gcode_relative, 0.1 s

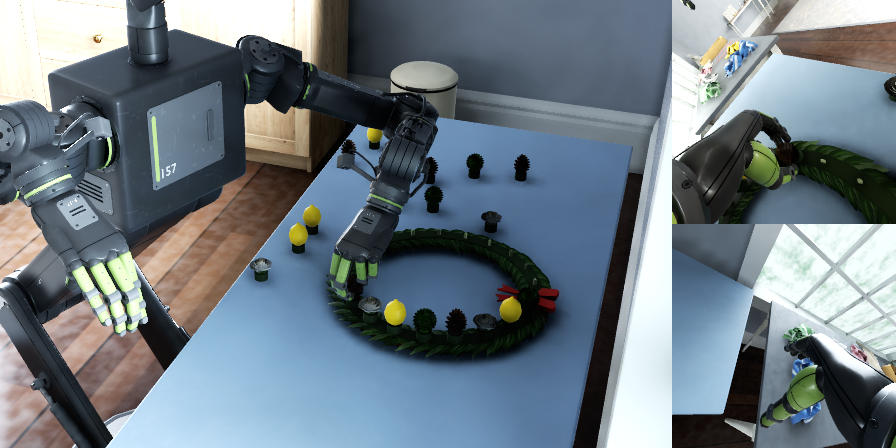R 382 -412 1075, 0 0 -100, 100 0 0, 96, tips 15 -12 123, 21 106 124, 4 106 125, -13 107 122, -28 104 102. L 378 91 840, 0 0 -100, -3 100 0, 34, tips 14 -21 124, 23 -70 125, 7 -69 124, -10 -43 56, -22 -42 51. Base. Camera 1235 -1045 1775, -54 68 -50, 78 63 2

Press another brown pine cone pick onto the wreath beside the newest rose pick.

T1 G91 G1 X-0.4 Y0.2 Z0.2
T2 G91 G1 X0.1 Y0.2 Z5.9 A0.0 B0.0 C0.0 S42.0
T2 M100 (ring) 0.0 -0.3 1.3
T2 M100 (little) 0.1 0.2 2.2
